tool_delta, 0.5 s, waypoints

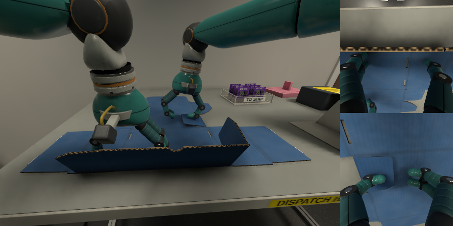R 36 200 393, -15 99 -1, -99 -15 -6, 43, tips 0 -30 129, 12 29 130, -12 29 130. L -79 197 213, 1 99 11, -100 1 0, 126, tips 0 72 145, 12 -71 147, -12 -70 147. Base. Head 0 25. Camera 1065, 0 42 91, 100 0 0

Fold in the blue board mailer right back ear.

R497487472514501500501t500499500i500500500m500500500 L502502512499500500485t500489504i500514504m500500500 B500500500 E500500
